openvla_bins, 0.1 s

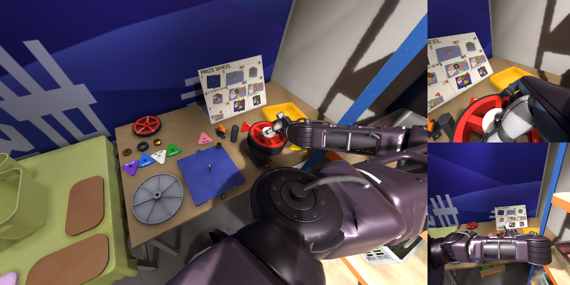R 226 -60 634, -50 15 85, 65 -58 49, 50, tips 13 -3 105, 13 83 106, 6 36 62, -8 34 55, -18 33 50. Base. Head -48 50. Camera 658, 0 -64 -77

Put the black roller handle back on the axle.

128 122 121 128 128 128 159 128 128 128 128 128 128 128 128 128 128 128 128 128 128 128 128 128 128 128 128
